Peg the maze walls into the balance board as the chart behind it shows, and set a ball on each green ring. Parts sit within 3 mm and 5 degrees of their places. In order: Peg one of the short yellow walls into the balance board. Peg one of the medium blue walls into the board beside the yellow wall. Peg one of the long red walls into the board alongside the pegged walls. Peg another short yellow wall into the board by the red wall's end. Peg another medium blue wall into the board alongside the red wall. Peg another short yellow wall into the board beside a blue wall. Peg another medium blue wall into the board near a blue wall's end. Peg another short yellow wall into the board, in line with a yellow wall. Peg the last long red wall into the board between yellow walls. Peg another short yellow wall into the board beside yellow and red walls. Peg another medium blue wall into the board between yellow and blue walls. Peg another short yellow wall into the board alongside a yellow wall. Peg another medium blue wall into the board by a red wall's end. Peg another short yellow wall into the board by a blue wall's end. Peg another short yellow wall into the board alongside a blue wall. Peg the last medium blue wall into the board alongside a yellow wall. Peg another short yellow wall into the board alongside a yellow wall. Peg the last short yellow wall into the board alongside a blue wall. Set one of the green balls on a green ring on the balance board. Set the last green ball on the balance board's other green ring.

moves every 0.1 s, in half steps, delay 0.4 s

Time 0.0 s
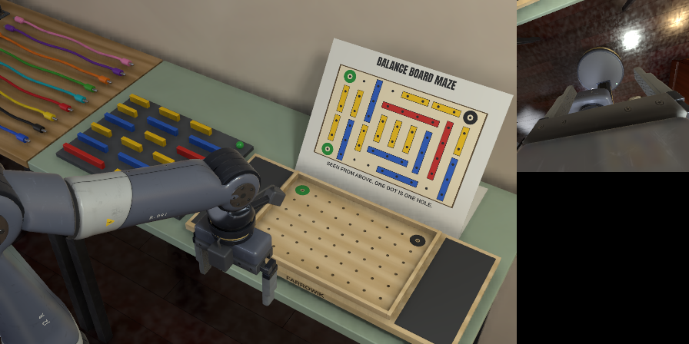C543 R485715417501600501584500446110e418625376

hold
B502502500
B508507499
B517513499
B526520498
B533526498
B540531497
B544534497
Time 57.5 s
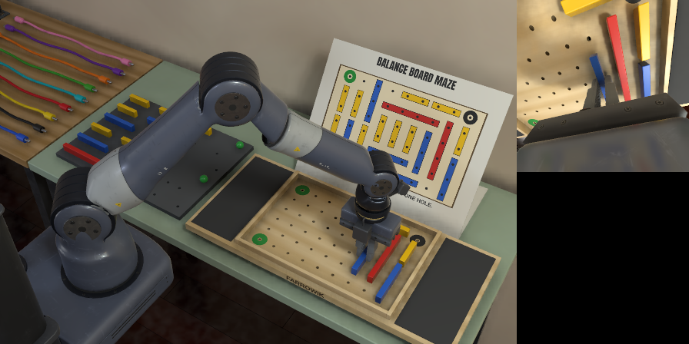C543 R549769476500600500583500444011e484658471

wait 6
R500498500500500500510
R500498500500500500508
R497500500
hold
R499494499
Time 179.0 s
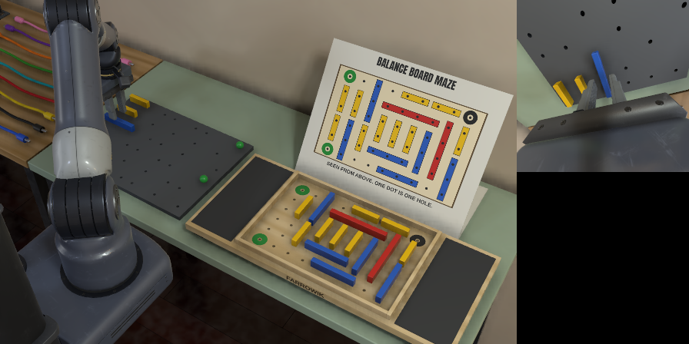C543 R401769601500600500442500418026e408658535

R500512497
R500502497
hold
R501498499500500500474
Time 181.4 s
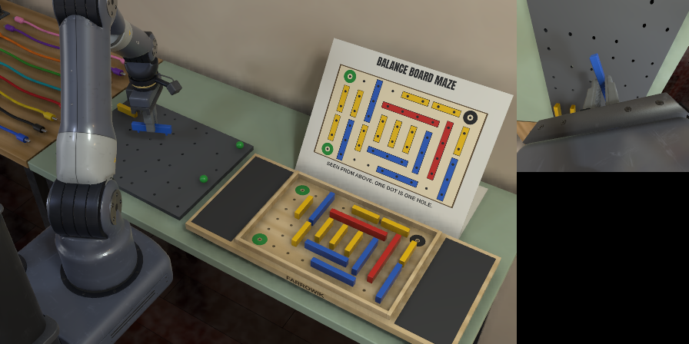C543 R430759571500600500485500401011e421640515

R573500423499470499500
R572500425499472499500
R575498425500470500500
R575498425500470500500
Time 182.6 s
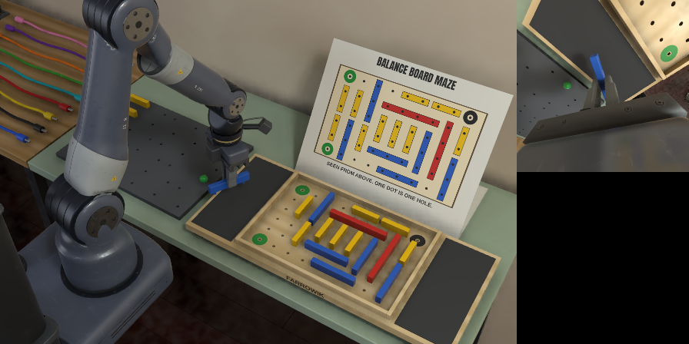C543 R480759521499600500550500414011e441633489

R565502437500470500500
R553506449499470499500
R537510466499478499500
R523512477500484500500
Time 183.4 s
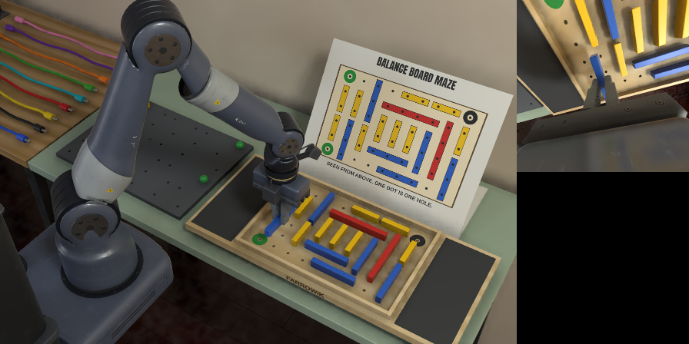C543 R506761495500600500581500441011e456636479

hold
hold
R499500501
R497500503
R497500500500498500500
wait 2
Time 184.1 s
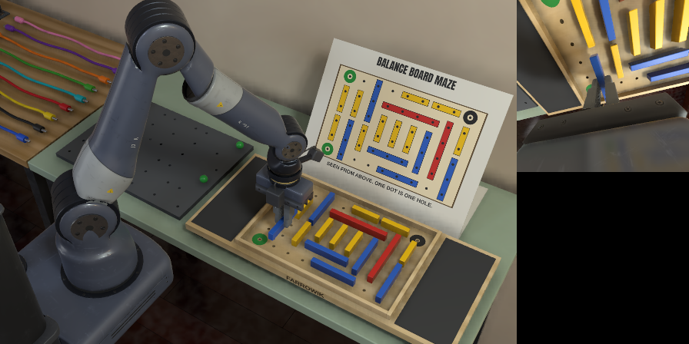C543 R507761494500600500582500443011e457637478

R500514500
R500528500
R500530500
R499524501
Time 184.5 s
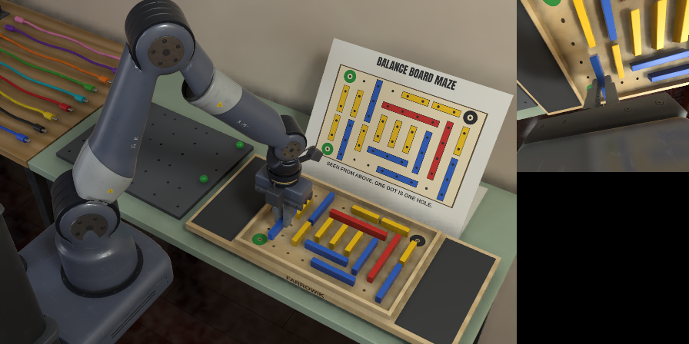C543 R507762494500600500583500444011e457637478

R497522500
R499520499
hold
R500504500500500500500
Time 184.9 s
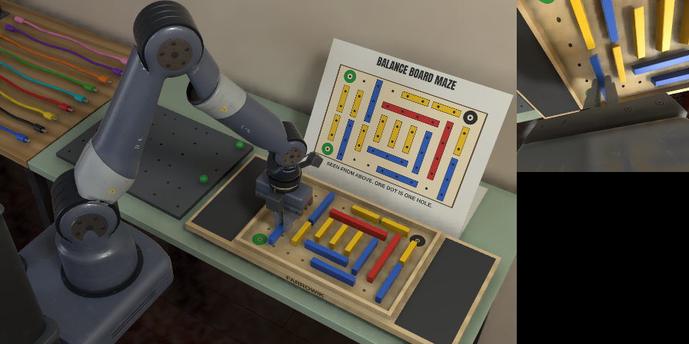C543 R507766494500600500583500444011e461639479

hold
hold
R500500500
hold
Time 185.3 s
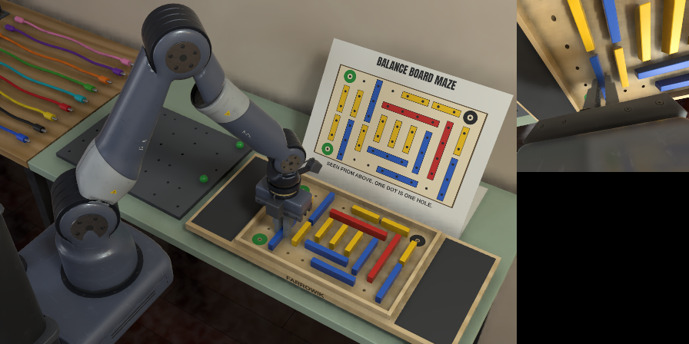C543 R507770494500600500583500444011e463641480

hold
hold
R499500499500500500510
R499500499500500500508
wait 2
R500490500
R500470500
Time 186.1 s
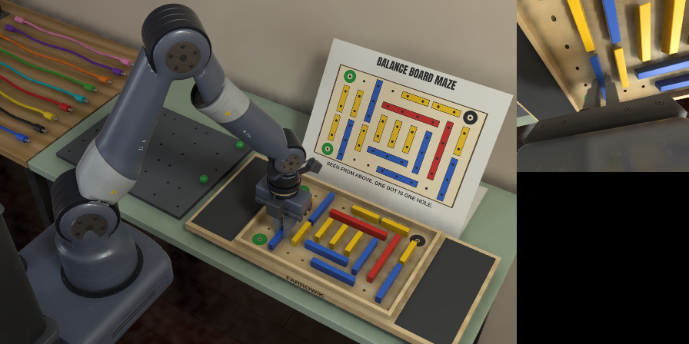C543 R507770494500600500583500444011e463641480

R493460507500502500500
R479464524500508500500
R462476544500516500507
R448488558500524500500
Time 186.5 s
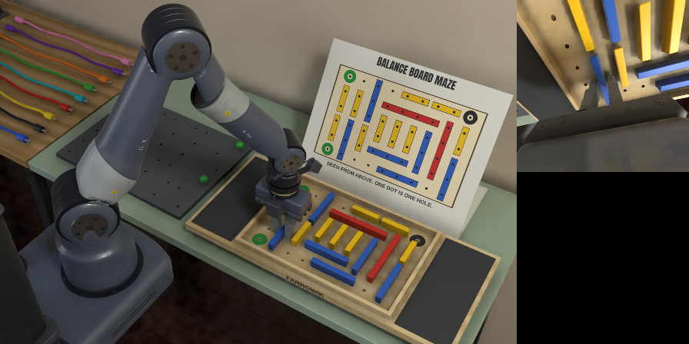C543 R507769494500600500583500444019e463640480

R435496571500528500500
R433500577500528500500
R431500581500530500500
R430500582500530500500
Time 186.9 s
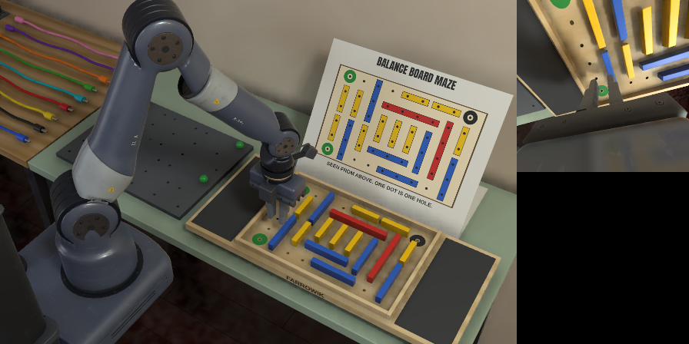C543 R503762499500600500579500439023e455636481

R430500580500530500500
R428500581501530501500
R428500584501530501500
R430500582500530500500
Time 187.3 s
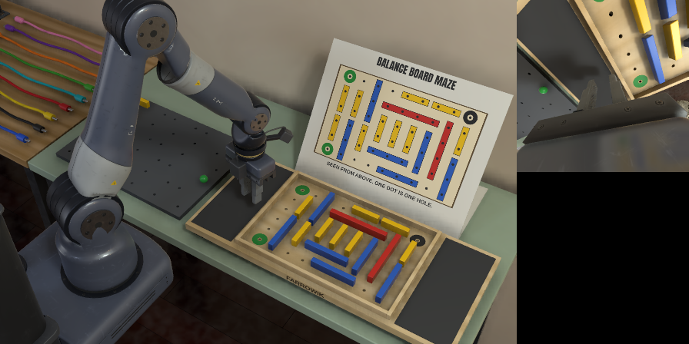C543 R490762514500600500566500425026e448635488

R430500582501530499500
R430500582503530500500
R430498582501530501500
R428498584500530500500
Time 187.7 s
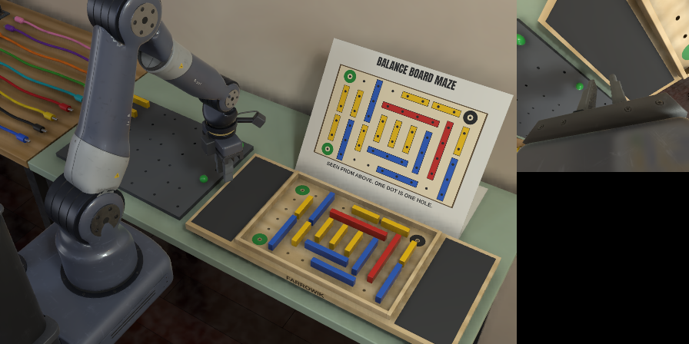C543 R473762534500600500545499411026e441635496

R431500581500528500500
R431500581501530501500
R433500582503530500500
R431500581503530500500
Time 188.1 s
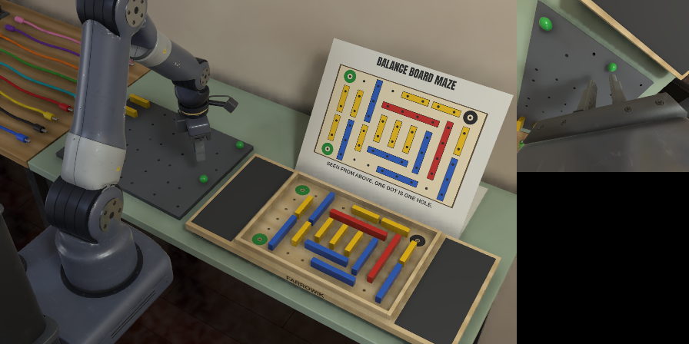C543 R457762553500600500523499403026e434637505

R430500580501530501500
R433500580500530500500
R431500581500530500500
R430500582503528500500
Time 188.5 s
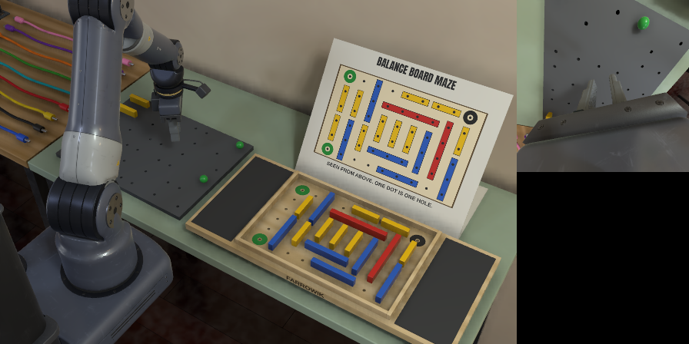C543 R441762571501600500501500400026e427642515

R430500582503530500500
R433504580501530501500
R437510572501530501500
R445518561500530500500
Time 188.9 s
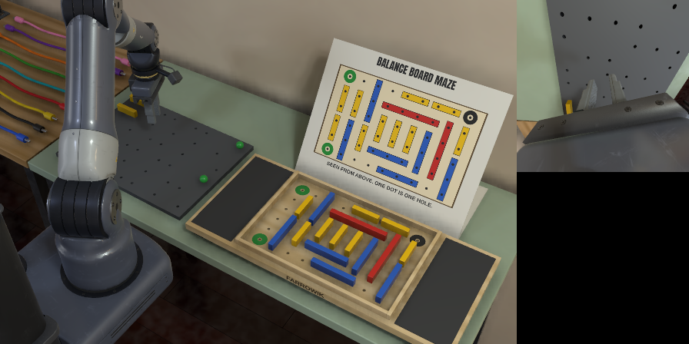C543 R426762589500600499478499402026e420649526

R462524544501526499500
R478528526503520500500
R489522511501514501500
hold
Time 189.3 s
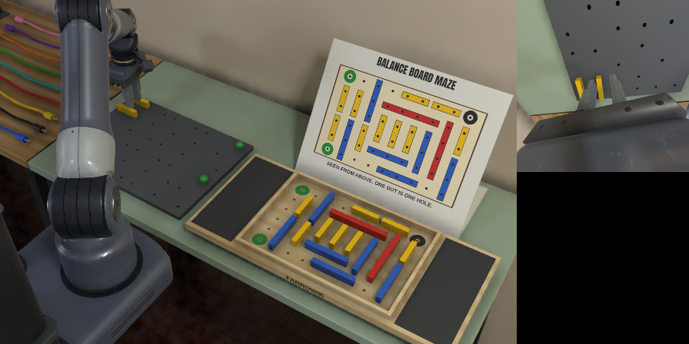C543 R410763607500600500456500410026e412659536

hold
hold
hold
hold
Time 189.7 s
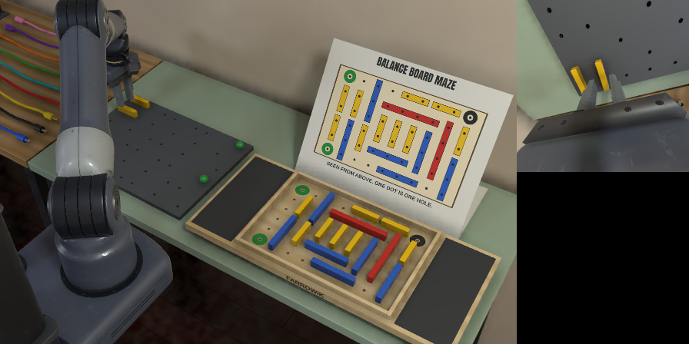C543 R404768614500600500443500418026e409667542

R501498496
R503498494
hold
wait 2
R500514497
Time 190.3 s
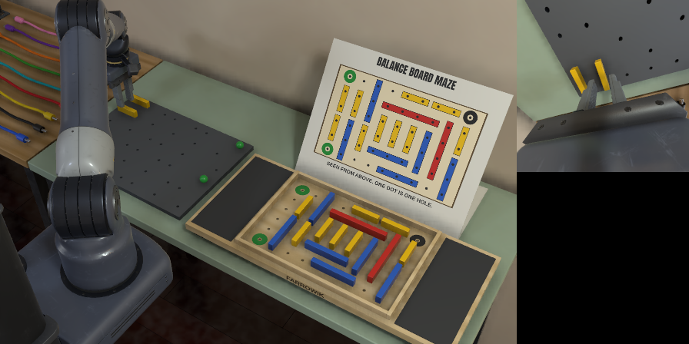C543 R404769614500600500442500418026e409667542

R500530497
R500532497
R501524499
R501512499
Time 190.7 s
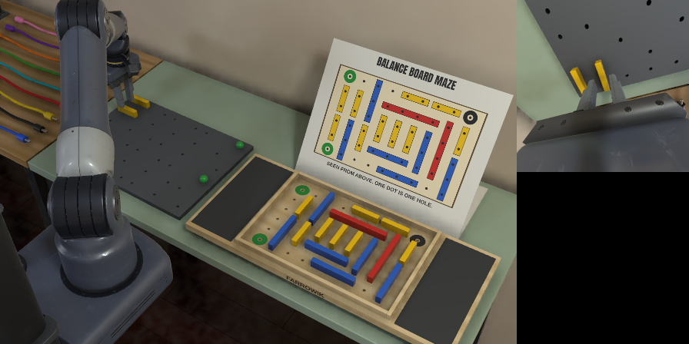C543 R404769614500600500442500418026e409667542

hold
hold
R500498497500500500474
hold
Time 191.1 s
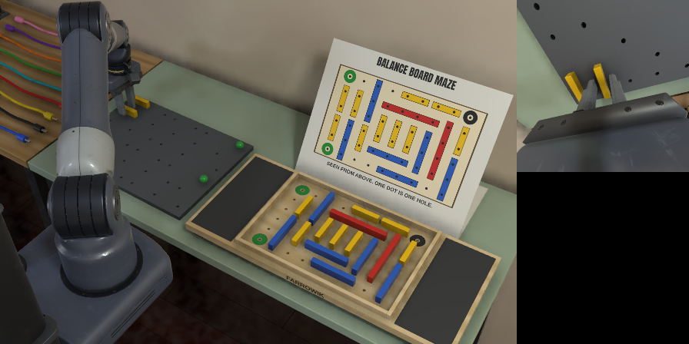C543 R404776614500600499442500418026e409670544

hold
hold
R500494497
R500480497
R503464497
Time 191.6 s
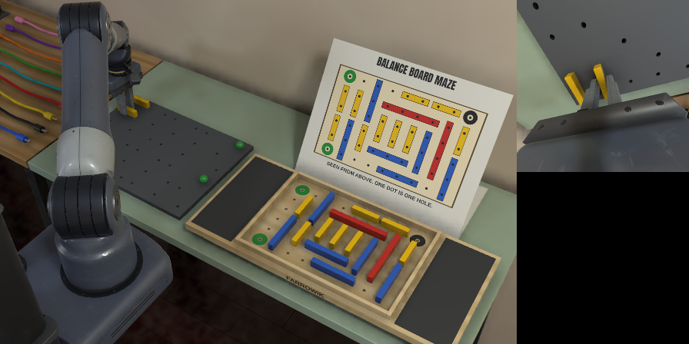C543 R404776614500600499442500418012e409671544

R508450491500494500500
R517442483500486500500
R538442464500478500500
R558452447500472500500
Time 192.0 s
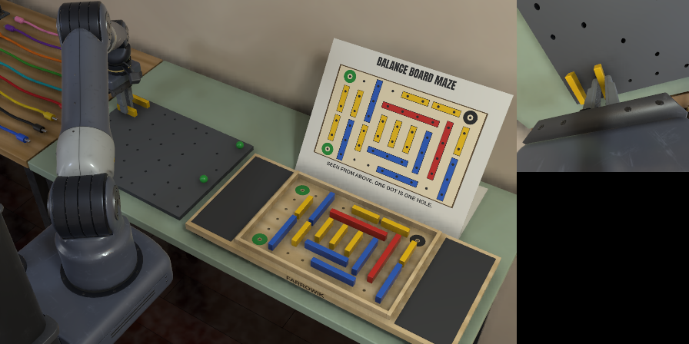C543 R404774614500600500442500418011e409670543

R570470435500468500500
R577488427500468500500
R582496423499468501500
R584496423499468501500
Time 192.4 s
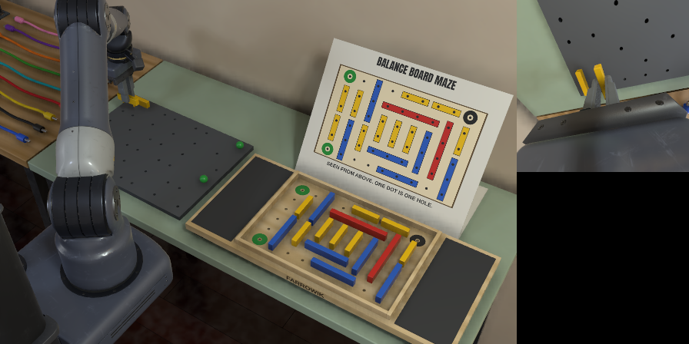C543 R409763610500600500450500413011e412661538

R582498426500468500500
R583498425500468500500
R582498423500468500500
R582498423500468500500
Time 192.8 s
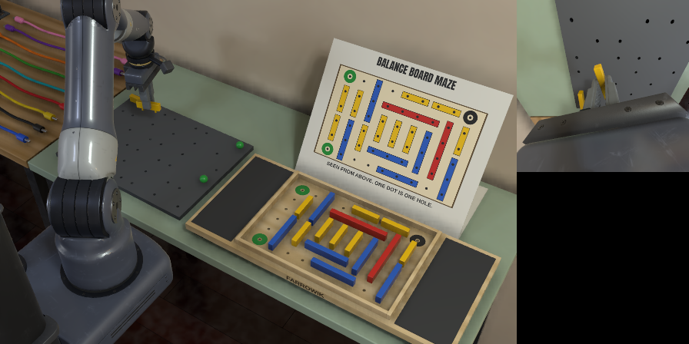C543 R426759595500600500473500404011e420650527

R582498426499468499500
R582498426499468499500
R582498426500468500500
R583498425500468500500
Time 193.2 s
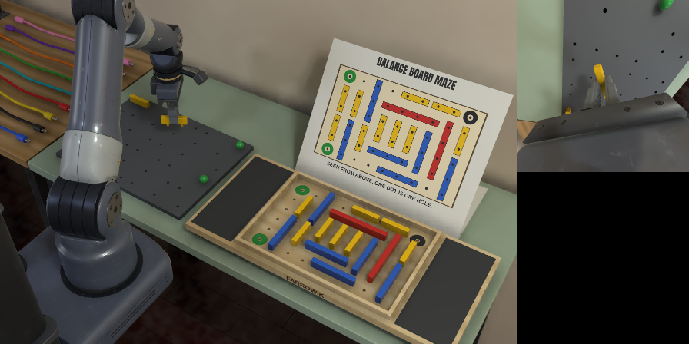C543 R444759579499600500497500400011e428644518

R582498426500468500500
R580500425500468500500
R583500425499466499500
R582498426499468499500
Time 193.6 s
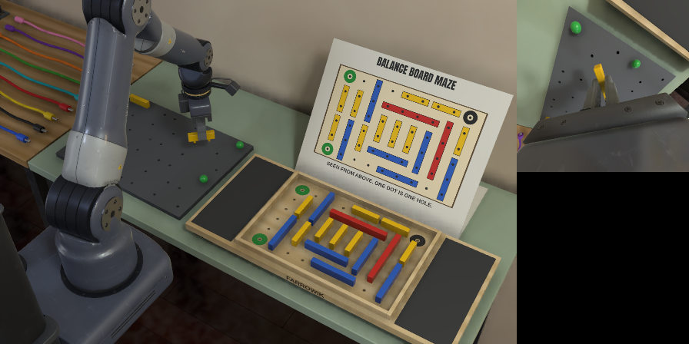C543 R459759565500600500518500402011e436640510

R580498427500468500500
R582498426500468500500
R580498427500468500500
R579500429499468499500
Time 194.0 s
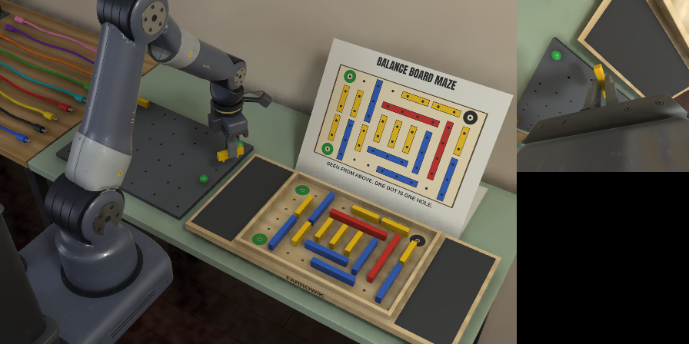C543 R478759548499600501542501409011e444639502

R572504436499468499500
R558506447500468500500
R538508464500474500500
R524510479499482499500
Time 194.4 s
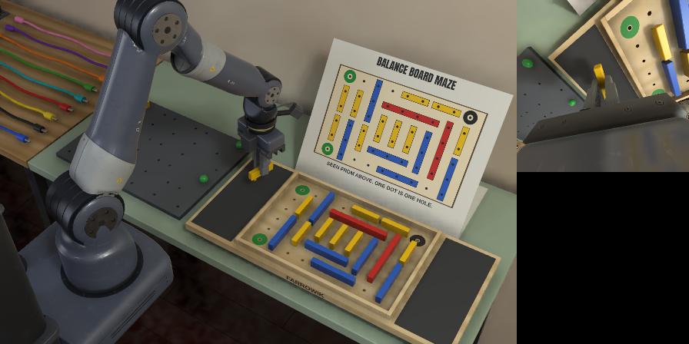C543 R496759532500600500562501422011e453639495

R511508489499490499500
hold
hold
hold
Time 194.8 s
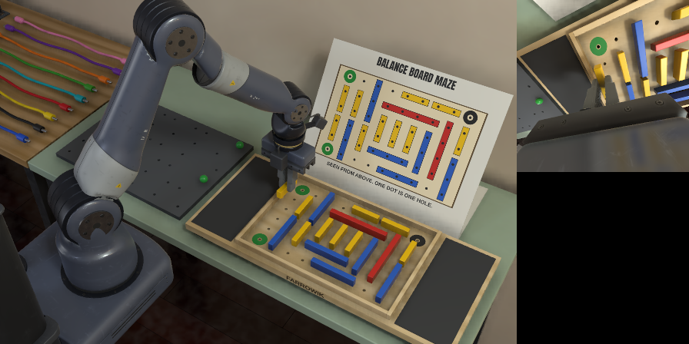C543 R510760519500600500579501439011e460641490

hold
hold
R499500501
hold
hold
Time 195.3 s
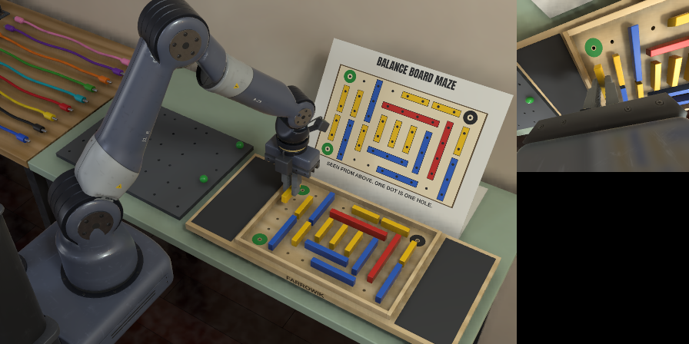C543 R512761517500600500583500444011e461642490

R499498499
hold
R499500499
R500514500
R499526501
R497528500
R499524499
R499522499
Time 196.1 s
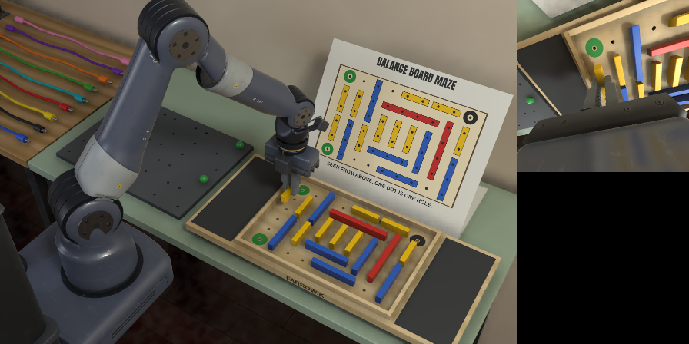C543 R512762518500600500583500444011e461642490

R499520499
R499512499
hold
R499504499501500501500
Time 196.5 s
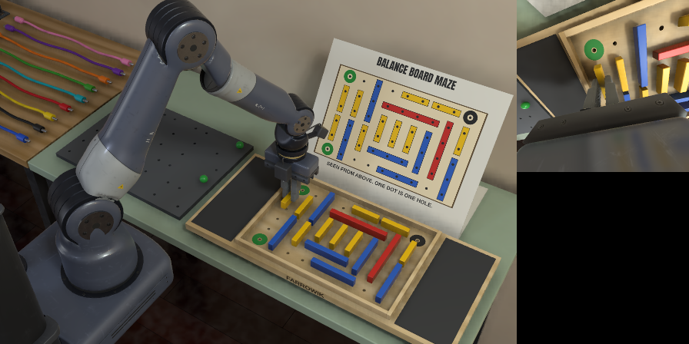C543 R512767518500600500583500444011e464645492

hold
hold
R500500500
hold
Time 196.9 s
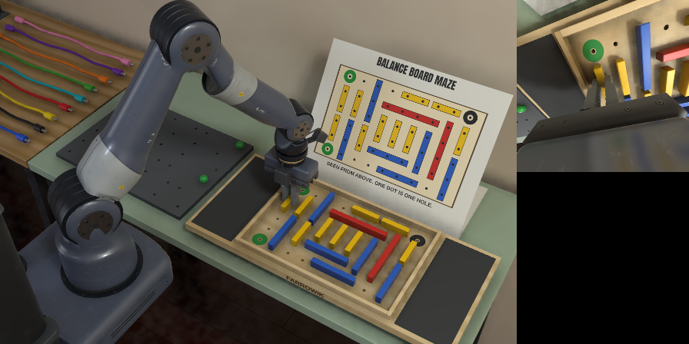C543 R512770518501600500583499444011e465646493

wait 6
R500500500500500500510
R500500500500500500508
R499498499
R499484499
R499466499
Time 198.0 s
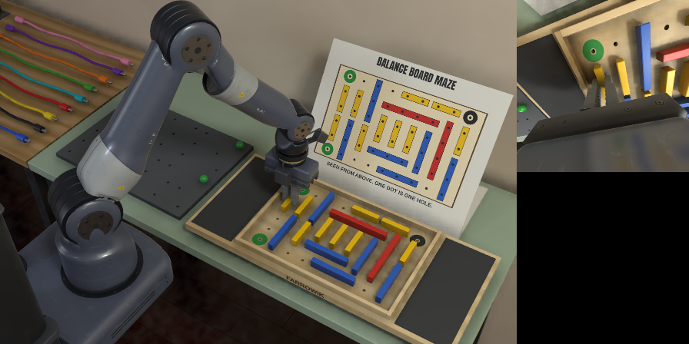C543 R512770518500600500583500444011e465646492

R487460510500504500500
R470468527500512500507
R454480547499520499500
R440492561499526499500
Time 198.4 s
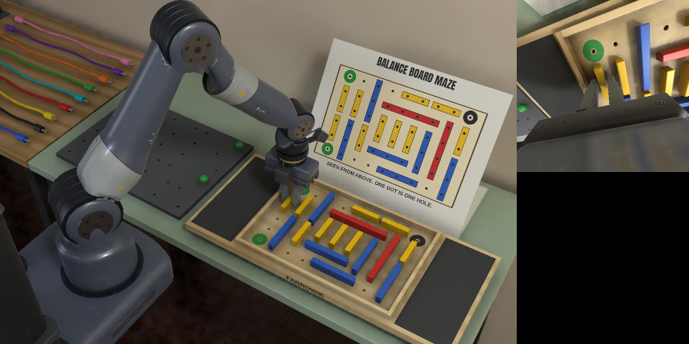C543 R512769518500600500583500444019e465645492

R430496574500530500500
R425500575500532500500
R424500577500532500500
R425498575501532499500
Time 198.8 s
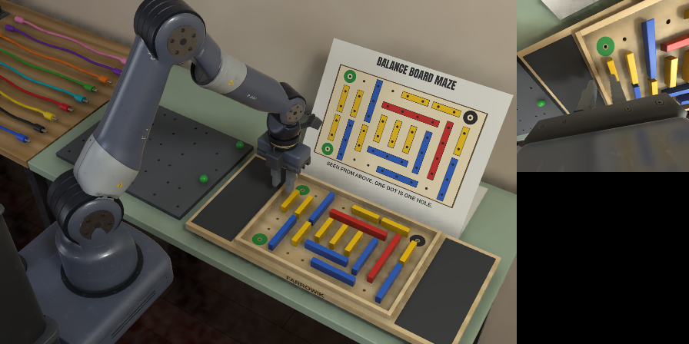C543 R506762524500600500578500437026e458642493

R424498580503532500500
R424500580501532501500
R425500578500532500500
R425500575500532500500
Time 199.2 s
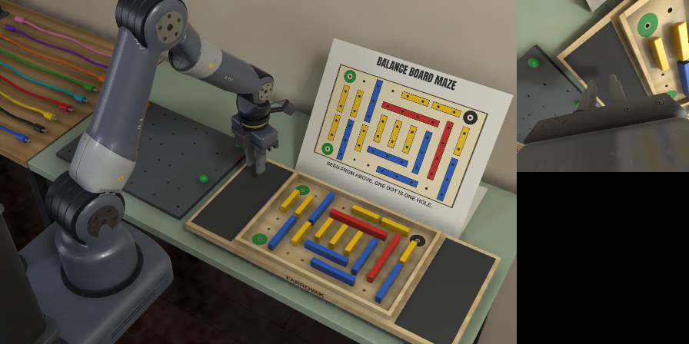C543 R490762540500600499561499421026e450641501

R424498577501534501500
R424500577501534501500
R424500577501532499500
R425500578501532499500
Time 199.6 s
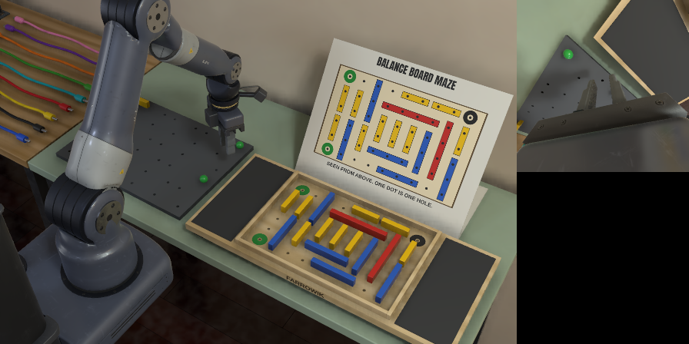C543 R473762558501600499540499408026e442642509

R425498578501532501500
R427498577501532501500
R424500577500532500500
R424500577501532499500
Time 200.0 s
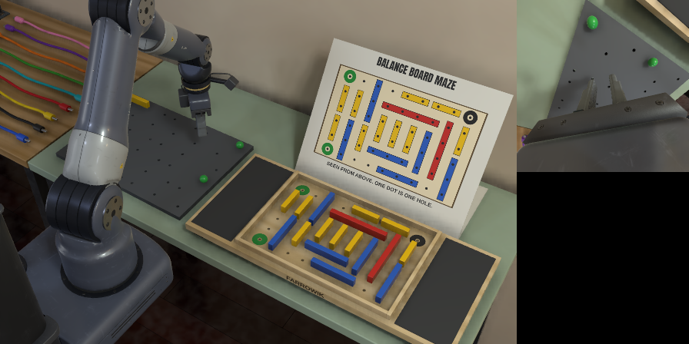C543 R456762576501600500516499401026e435645518

R425498578503532500500
R427498577501532501500
R424502577501532501500
R425506575501532499500
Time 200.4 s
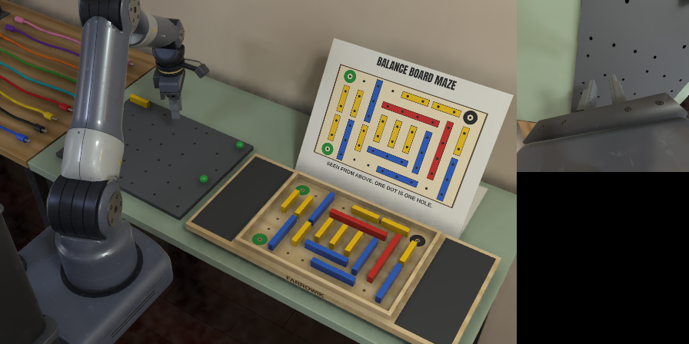C543 R440762593500600499491499400026e427652528

R435510565501532499500
R447520554501532501500
R463524537501528501500
R480524520503520500500
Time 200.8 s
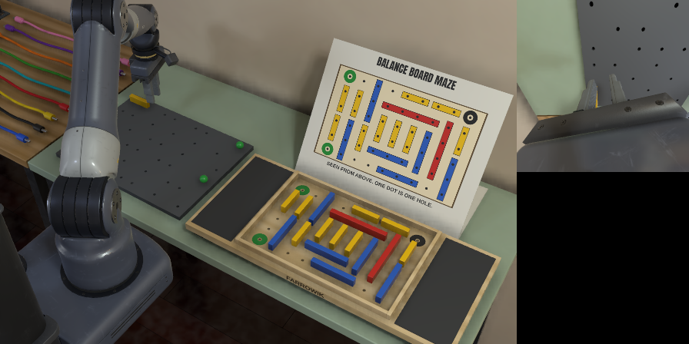C543 R423762611500600500467500406026e419662538

R492518509503512500500
hold
hold
hold
